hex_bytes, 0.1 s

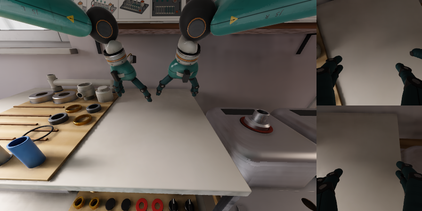R 72 161 389, -3 87 49, 100 0 7, 125, tips 0 -72 145, 12 70 147, -12 70 146. L -100 179 397, 15 93 34, 90 1 -43, 124, tips 0 71 145, 12 -70 146, -12 -70 147. Base. Head 0 30. Camera 269, 0 50 87, 100 0 0

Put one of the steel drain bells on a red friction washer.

80080080080080080003680080080080080080080080080080080080080080080004780080080080080080080080080080A8E7801800800
